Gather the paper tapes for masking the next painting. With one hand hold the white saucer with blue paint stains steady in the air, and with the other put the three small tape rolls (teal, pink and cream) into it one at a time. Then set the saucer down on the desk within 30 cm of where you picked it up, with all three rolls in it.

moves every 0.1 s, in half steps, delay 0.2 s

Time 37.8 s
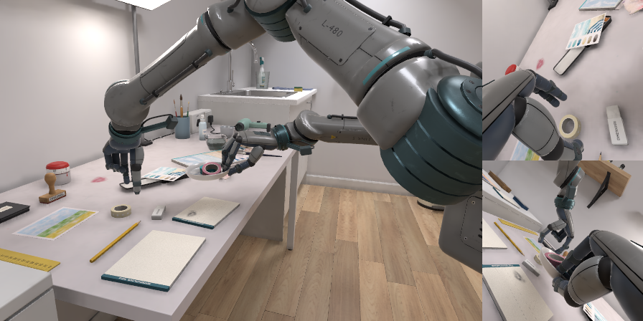C515 R497555444442581494420441484000t515542621i520557621m503554623r488558619l472554607e626530427 L440562436500600500545499410062t515491622i524413623m506414623r492468578l482468570e517473378

L484514502
hold
hold
L502500500
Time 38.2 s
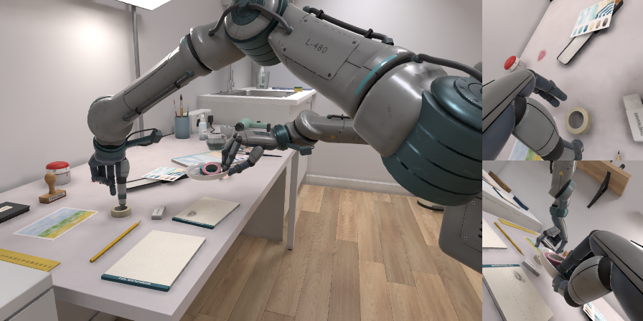C515 R497555444442581494420441484000t515542621i521557621m503554623r488558619l472554607e626530427 L433567435500600500545500411062t515491622i524413623m506414623r492468578l482468570e511482379

hold
hold
L498510504
L496522508
L496532506
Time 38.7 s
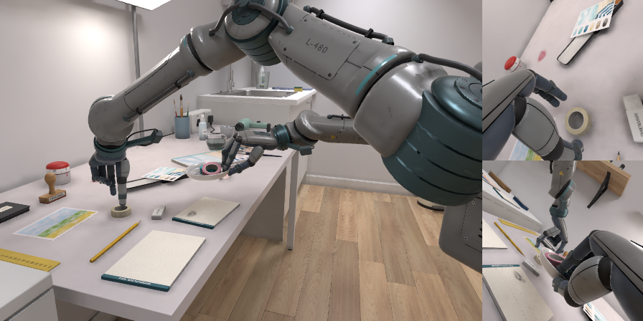C515 R497555444442581494421441484000t515542621i521557621m503554623r488558619l472554607e626530427 L434567435500600500545500411062t515491622i524413623m506414623r492468578l482468570e511482379

L496532506t500497500i500503500m500503500
L498530502t500496500r500501499
L500524500t500497500i500503500
L502514500t500497500i500503500m500502500r500500499
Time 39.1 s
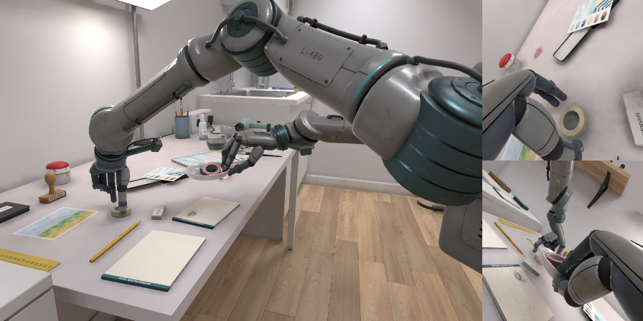C515 R497555444442581494420441484000t515542621i521557621m503554623r488558619l472554607e626530427 L433574437500600500545500411060t515490622i524415623m506415623r492468578l482468570e509487380

Lt499500500i500501500m501500500
Lt500501500
Lt500497500i500507500m500506500
Lt500489500i500513500m500512500
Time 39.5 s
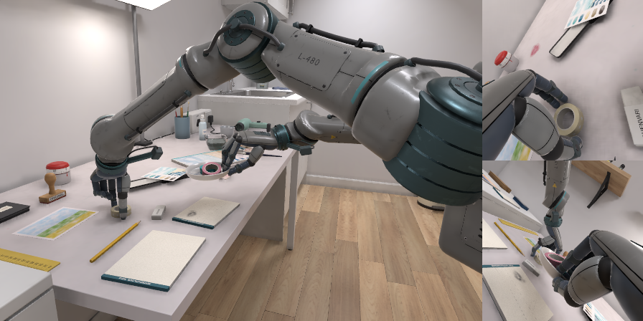C515 R498555444442581494421441484000t515542621i521557621m503554623r488558619l472554607e626530427 L433577437500600500545500411055t515487622i524418623m506417623r492469578l482468570e508488380

Li500512500m500512500
Lt500492500i500505500m500505500
Lt500504500i500502500
Lt501499499i499504500m500502499r500501499l501500500
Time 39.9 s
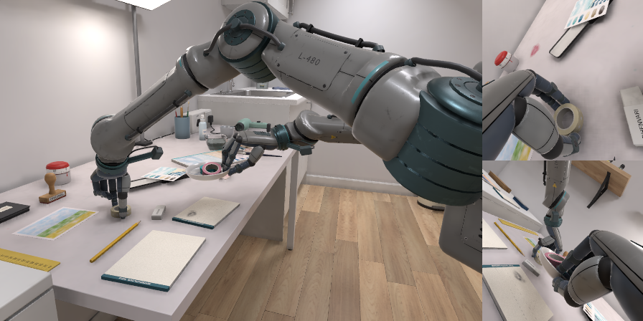C515 R498555444442581494421441484000t515542621i520557621m503554623r488558619l472554607e626530427 L433577437500600500545500411041t515482622i524427623m506426623r492469578l482468570e508488380

Rt502521489r500499500 Lt501493498i499506499m500505498r500501496l501501496
Lt501489498l502501496
Lt501489498r500501496l502501496
Rr500497499 Lt501487497i499508499m500506499r500501496l502500496
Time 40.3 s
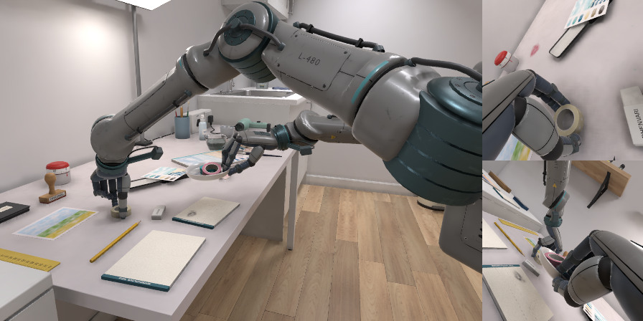C515 R498555444442581494421441484000t515543620i521557621m503554623r488558619l472554607e626530427 L433577437500600500545500411040t515483622i524428623m506428622r492469575l483469566e508488380

Lr500501496l501501496
Lm500507499r500501496l501501496
Lr500501496l500501496
Lr500501496
Lr500501496
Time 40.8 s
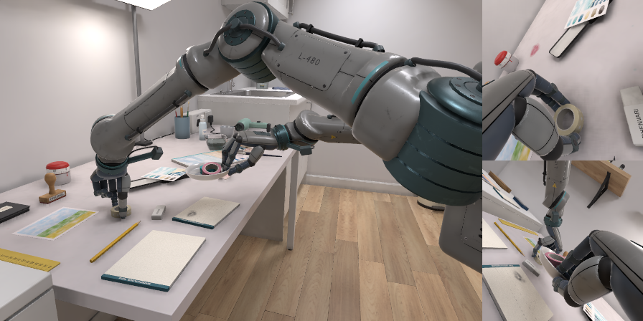C515 R498555444442581494421441484000t516543620i521557622m503554623r487558619l472554607e626530427 L433577437500600500545500411039t515482622i524428623m506428623r492471571l484470562e508488380

L500498500r500501496l501499498e494496494
L500484500
L500468500
L506448500t500491499i500506499m500504499r500500497l500499499
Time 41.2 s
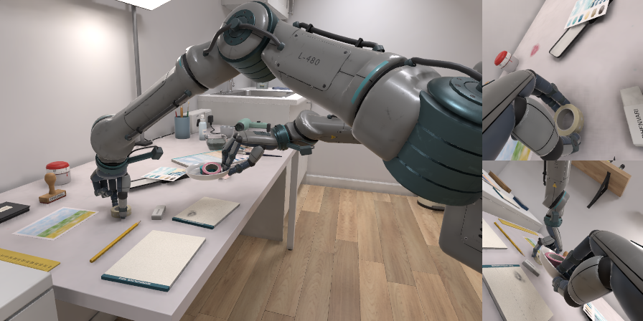C515 R498555444442581494421441484000t516543620i521557622m503554623r487558619l472554607e626530427 L433577437500600500545500411039t515483622i524429623m506429623r492472567l483470558e508488380

L514432500
L528418500500506500500r500499498l500500501
L542414501500512498500
L556418501500522498500e536438481
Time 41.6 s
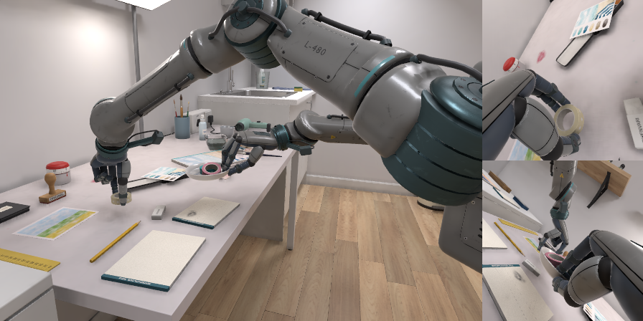C515 R497555444442581494420441484000t516543620i521557622m503554623r487558619l472554607e626530427 L434566437500600500545500411039t515483622i524429623m507429623r492472565l483469556e511481379

L568426501500530500500t501488498r499499498e534438473
L580440501500530500500t501486498i499507499m500505499e540444473
L590450501498528498500e546448477
L590470503498520498500r500500498
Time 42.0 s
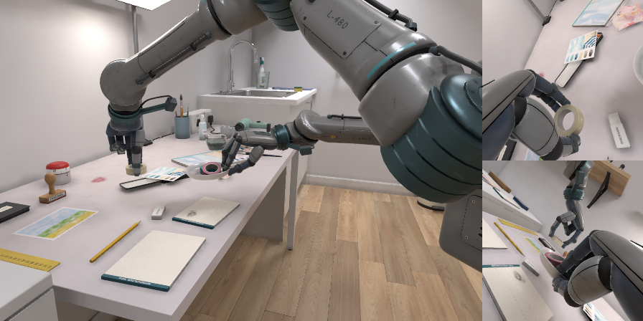C515 R497555444442581494421441484000t516543620i521557622m503554623r487558619l472554607e626530427 L446549437499600500531501405039t515483622i524429623m507429623r492471565l483469557e520468375

L584488501500512498500m499506498
L568500501t502487497
L542504501
L522504500
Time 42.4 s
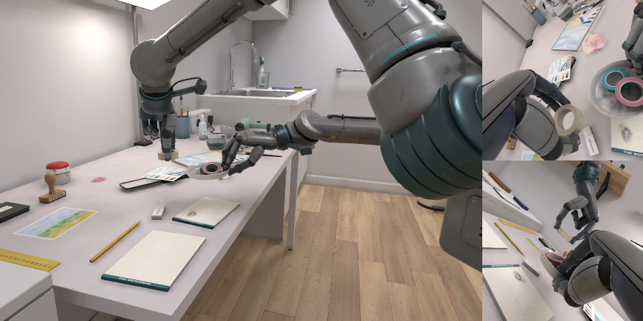C515 R498555444442581494421441484000t516543620i521557622m503554623r487558619l472554607e626530427 L465542437500600500516500401039t515482622i524429623m507428623r492471564l483469557e531458371

L508502500
Lt500492498i499506499m500504499
hold
L500500502t500491498
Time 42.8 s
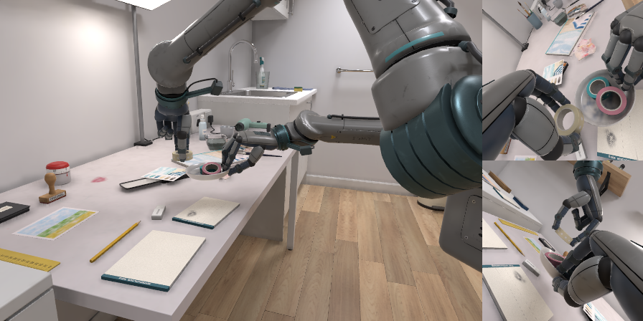C515 R498555444442581494421441484000t516543620i521557622m503554623r487558619l472554607e626530427 L471542437500600500516500401039t515482622i524429623m506429623r492471564l483469557e535456371

L506504512
L514510526502502498500
L519516538502502496500
L523522544504500494500e494516516
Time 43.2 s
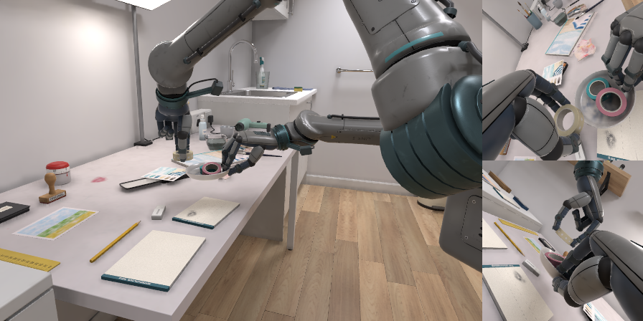C515 R497555444442581494420441484000t516543620i521557622m503554623r487558619l472554607e626530427 L471543439500600500516500401039t515483622i524429623m506429623r492471564l483469557e535457371

L519524534e492514510
L514524520502500498500
L510524508
L508522502t500493499i499504499m500503499r500500499
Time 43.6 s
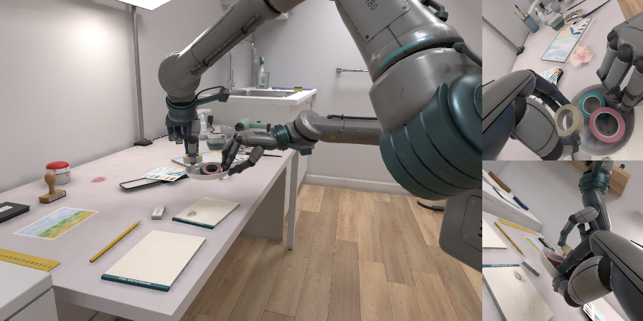C515 R497555444442581494420441484000t516543620i521557622m503554623r487558619l472554607e626530427 L476547447504600502515502401039t515483622i524429623m506429623r492471564l483469557e534460375

L504514500t500498500i500501500m500501500l500500501
Lt500501500i500499500m500499500r500500499l500500499
L500500500t500503500i500497500m500497500r499500500l501500500
L500500500t500505500i500495500m500495500r499500500l501500500
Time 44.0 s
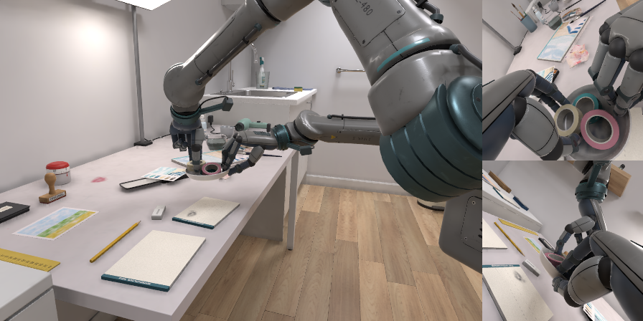C515 R498555444442581494420441484000t516543620i521557622m503554623r487558619l472554607e626530427 L477551448504600503515502401041t515484622i524428623m506428623r492471564l483469557e533462376

Lt500505500i500492500m500491500r500500503l500500502
Lt501500500m500492500r500499509l500500508
Lt500497500m500494500l500500509
Lm500499500l500499509
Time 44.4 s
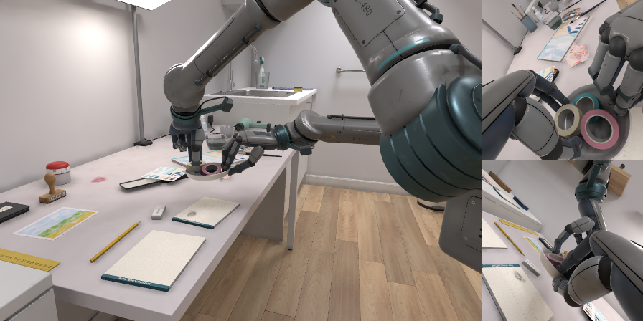C515 R498555444442581494420442484000t516543620i521557622m503554623r487558619l472554607e626530427 L477551448504600503515502401053t515489622i524422623m506421623r492471566l483469558e533462376

Lr499499503
Lr499499503l500498505
Rt500521489m501493497 Lr500499503l500499502
Lr500499502l500499502
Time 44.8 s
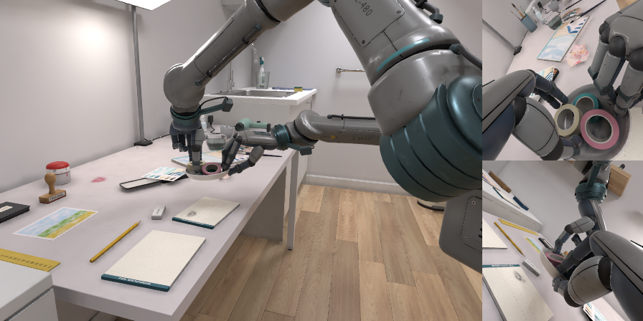C515 R498555444442581494420441484000t516543620i521557622m503554623r487558619l472554607e626530427 L477551448504600503515502401052t515486622i524420623m506419623r492470575l482469567e533462376

L500498500l500499502
L498484500
L496468498
L488456492500498500500l500500501
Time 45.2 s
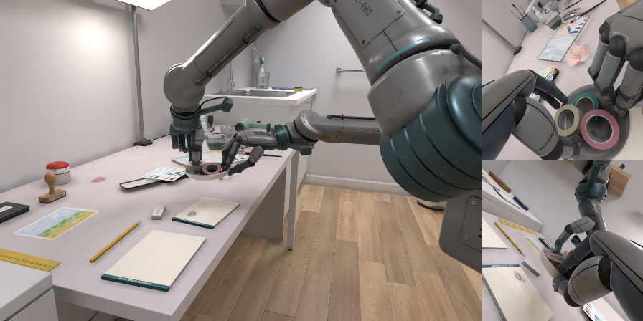C515 R497555444442581494420441484000t515543620i521557622m504554623r487558619l472554607e626530427 L477551448504600503515502401052t515486622i524420623m506419623r491469578l482468569e533462376

L478452486500496500500
L456460469500490500500
L437472453500484500500t500506500i500494500m500495500e480490482
L423478443500480500500e472492480
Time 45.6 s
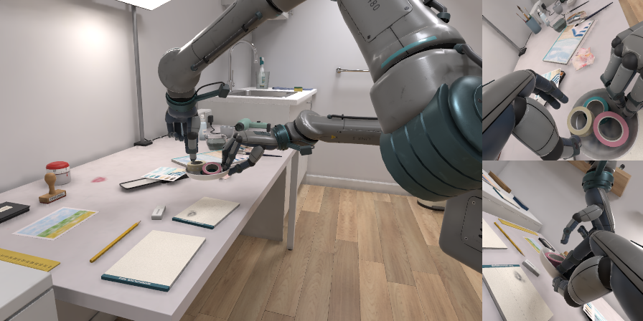C515 R498555444441581494421441484000t515543620i521557622m504554623r487558619l472554607e626530427 L473542446504600503517502402052t515486622i524419623m506419623r491468578l482468570e535459374

L421478443500480500500e472498484
L425478447500480500500m500498500e474500488
L433482451500482500500e476502490
L451486463500488500500e482502494
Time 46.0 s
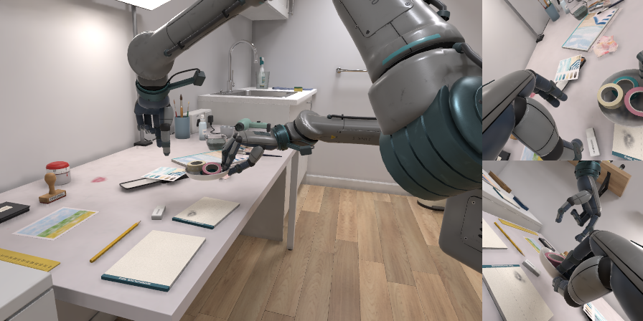C515 R497555444442581494421441484000t515543620i521557622m504554623r487558619l472554607e626530427 L459537435504600504530502405062t515491622i524414623m506414623r491468578l482468570e530458370

L466490473498492500500e488502496
L482496488
L496500496500498502500
L500500500
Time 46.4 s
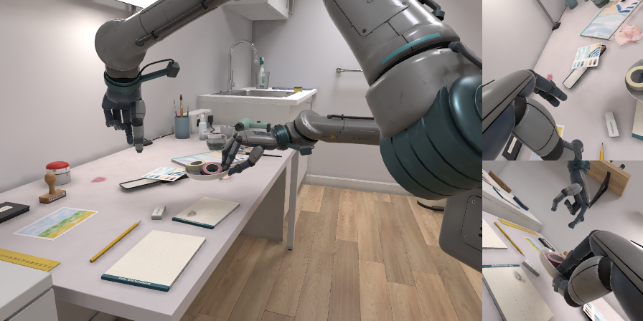C515 R497555444442581494420441484000t515543620i521557622m504554623r487558619l472554607e626530427 L447534427504600504539502408063t515491622i524414623m506414623r491468578l482468570e526459369

hold
R502498500
R504502510500504500500
R510506522500508500500
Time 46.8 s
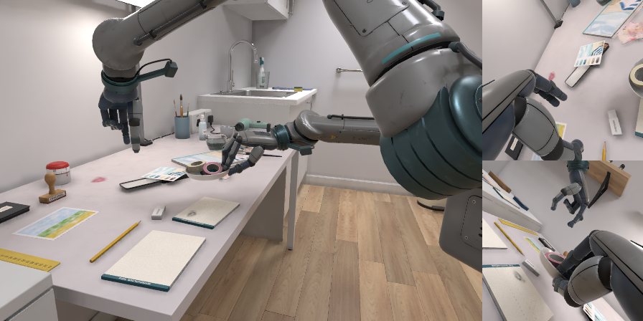C515 R498555444442581494421441484000t515543620i521557622m504554623r487558619l472554607e626530427 L446534427503600504540502408063t515491622i524414623m506414623r491468578l482468570e525459369

R515510538500514500500
R519512548500518500500
R523514554498520500500
R525516558498522500500
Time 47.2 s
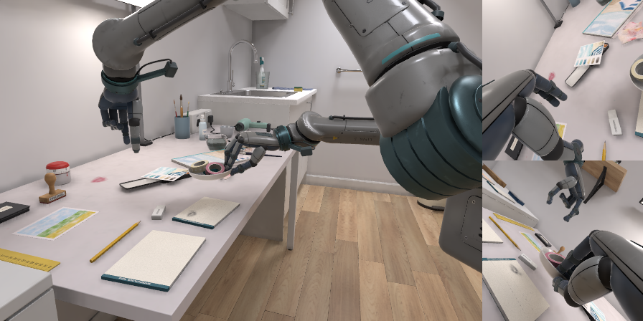C515 R500557451442581499419442491000t515543620i521557622m504554623r487558619l472554607e628530428 L446534427503600504540502408063t515491622i524414623m506414623r491468578l482468570e525459369

R525520562500522500500
R523524560500522500500
R521536550500518500500
R515546536500514500500
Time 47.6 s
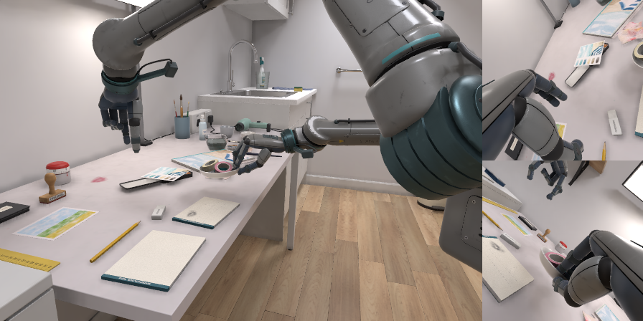C515 R505561464443582507419442504000t515543620i521557622m504554623r487558619l472554607e632529429 L446534427503600504540502408063t515491622i524414623m506414623r491468578l482468570e525459369

R508548518
R502544506
R500534498500500498500
R500522498500502496500e492512496
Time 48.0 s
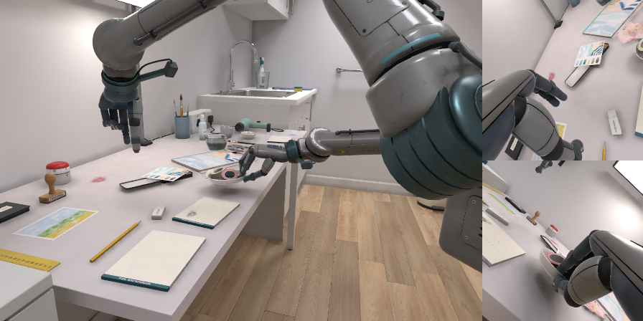C515 R508571471444582511419443511000t515543620i521557622m504554623r487558619l472554607e631535427 L446534427503600504540502408063t515491622i524414623m506414623r491468578l482468570e525459369

R500516500500502496500e492506498
R500514500500500496500
R500508500
hold
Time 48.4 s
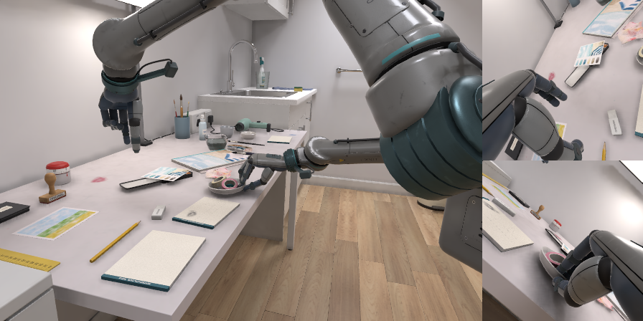C515 R508576471446583512418445512000t515543620i521557622m504554623r487558619l472554607e630536426 L446534427503600504540502408063t515491622i524414623m506414623r491468578l482468570e526459369

hold
R502502500498500498500t501516492i500492497m500494497r500498499
R502500500498500496500t500506498i500497499m500498499r500499500
R504498500498500494500t500499500i500501500m500501500r500501500l500501500
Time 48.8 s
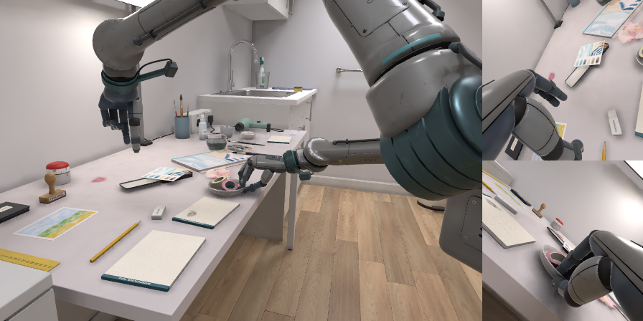C515 R508577471446584512417445512000t515543620i521557621m504554623r487558619l472554607e629536426 L446534427503600504540502408063t515491622i524414623m506414623r491468578l482468570e526459369

R506498500498500494500t500497500i500502501m500503500r500503500l500503501
Rt500495500i500504501m500505500r500505500l500506501
R504496500500500496500t500492501i500506501m501508499r500506500l500510501
R508486498t500490502m501505500r500503500
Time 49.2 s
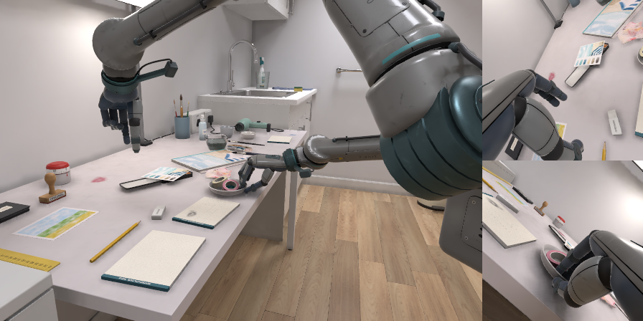C515 R509577471450586510415449513003t515541620i521560622m504557623r487560619l472556607e629533427 L446534427503600504540502408063t515491622i524414623m506414623r491468578l482468570e526459369

R512476498t500490502i500502501r501500500
R516470498t500497501i500499500r500499500l500502500
R520468498r500499500
R528460496498500496500t500502500
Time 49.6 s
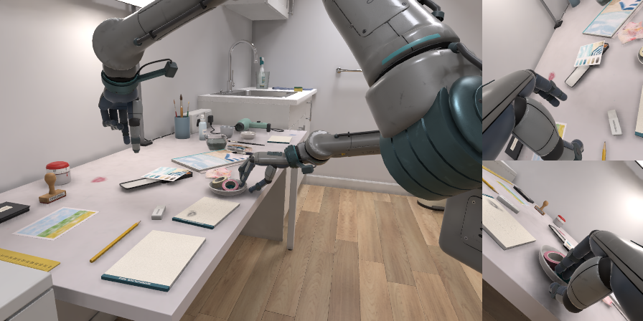C515 R511573470451587511414450513018t515531622i521564623m504563623r488564619l472564608e633528430 L446534427503600504540502408063t515491622i524414623m506414623r491468578l482468570e525459369

R536452495498500494500t500496499i500505500m500505499r500505500l501503500
R544442493498500492500t500483499i500517500m500517499r500517500l500515499
R552434493498500490500t500484500i500516500m500515500l500514499e550428509
R554434493498500490500m500511500l500510499
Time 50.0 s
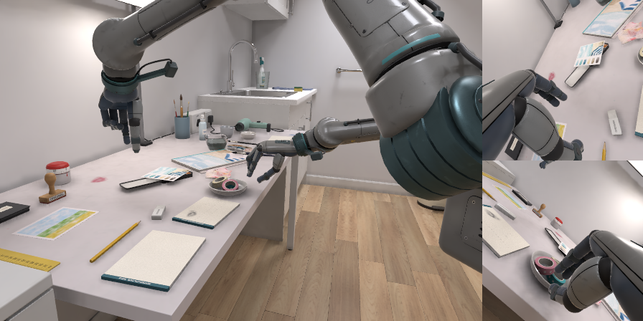C515 R516566470453588510413452513018t515531622i521564623m504564623r487564619l472565608e639519432 L446534427503600504540502408063t515491622i524414623m506414623r491468578l482468570e525459369

R552436493498500490500l500506499
R542448493498500492500
R528466494498500494500
R514482498
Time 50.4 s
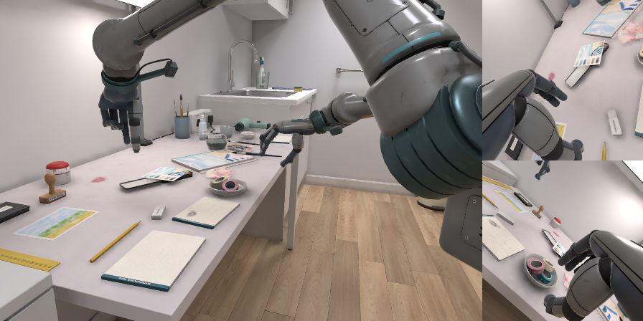C515 R529550468460591510410459514049t515516622i521580623m504580623r487580619l472581607e651502433 L446534427503600504540502408063t515491622i524414623m506414623r491468578l482468570e525459369

hold
hold
hold
R500500500
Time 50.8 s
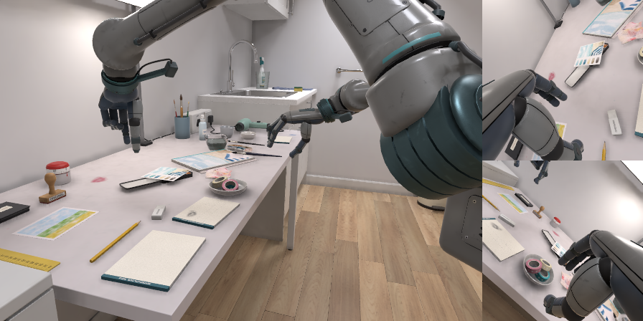C515 R532547467462592509409461514050t515515622i521580623m504580623r487580619l472582606e653500433 L446534427503600504540502408063t515491622i524414623m506414623r491468578l482468570e525459369

hold
hold
hold
hold
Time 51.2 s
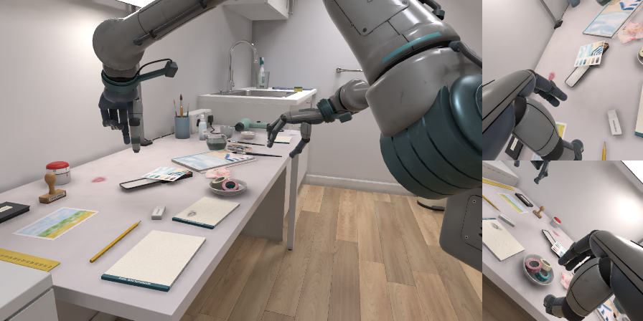C515 R532547467462592509409461514050t515515622i521580623m504580623r487580619l472582606e653500433 L446534427503600504540502408063t515491622i524414623m506414623r491468578l482468570e525458369

hold
hold
hold
hold
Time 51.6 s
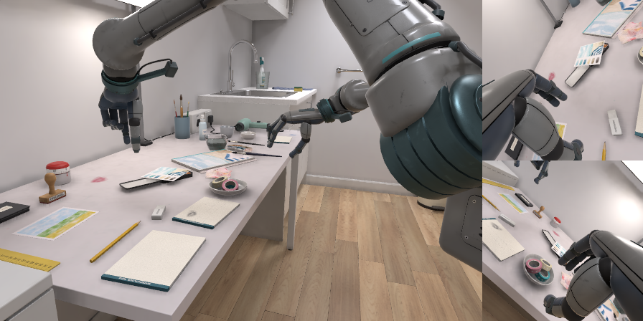C515 R532547467462592509409461514050t515515622i521580623m504580623r487580619l472582606e653500433 L446534427503600504540502408063t515491622i524414623m506414623r491468578l482468570e525459369

done
